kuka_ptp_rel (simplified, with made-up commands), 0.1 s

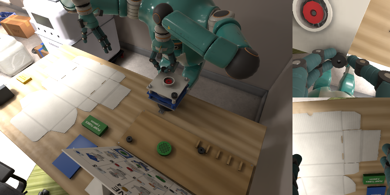R joints 116 77 -43 114 112 -115 -19, 439 -220 957, 0 0 -100, 0 100 0, 126, tips 0 -75 146, 12 74 147, -12 74 147. L joints 121 59 -54 129 110 -103 -152, 362 91 890, 0 0 -100, 29 -96 0, 20, tips 0 19 145, 12 -16 147, -12 -20 147. Torso joints 294. Base. Camera 882 392 1406, -51 -40 -77, -55 83 -7

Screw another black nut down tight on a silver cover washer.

L: PTP_REL {A1 1.06, A2 0.71, A3 -1.44, A4 0.05, A5 0.27, A6 1.07, A7 11.34}
L: GRIP(29.7)
L: SET_thumb({thumb_x 0.0, thumb_y 0.9, thumb_z 0.0})
L: SET_index({index_x 0.0, index_y -2.9, index_z -0.6})
